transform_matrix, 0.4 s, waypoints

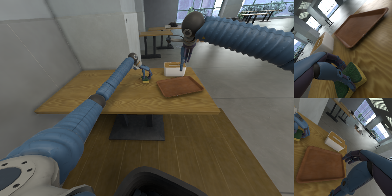R 779 76 267, 0 0 -100, 100 0 0, 116, tips 15 -27 139, 23 111 142, 6 111 142, -11 111 137. L 929 411 25, 0 0 -100, -55 84 0, 46, tips 15 -7 144, 23 -68 142, 6 -68 142, -10 -64 137. Camera 144 38 532, 68 33 -66, 39 -92 -6
right matrix: 0.000 1.000 -0.002 0.779 1.000 0.000 -0.002 0.076 -0.002 -0.002 -1.000 0.267; gripper: 0.116; thumb: 0.015 -0.027 0.139; index: 0.023 0.111 0.142; middle: 0.006 0.111 0.142; ring: -0.011 0.111 0.137
left matrix: -0.835 -0.550 -0.004 0.929 -0.550 0.835 0.001 0.411 0.003 0.003 -1.000 0.025; gripper: 0.046; thumb: 0.015 -0.007 0.144; index: 0.023 -0.068 0.142; middle: 0.006 -0.068 0.142; ring: -0.010 -0.064 0.137

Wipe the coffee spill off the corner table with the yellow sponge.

right matrix: 0.000 1.000 -0.001 0.779 1.000 0.000 -0.001 0.076 -0.001 -0.001 -1.000 0.267
left matrix: -0.835 -0.550 0.000 0.941 -0.550 0.835 -0.002 0.427 0.001 -0.002 -1.000 0.023; gripper: 0.031; thumb: 0.015 -0.013 0.144; index: 0.023 -0.067 0.142; middle: 0.006 -0.067 0.142; ring: -0.010 -0.062 0.137
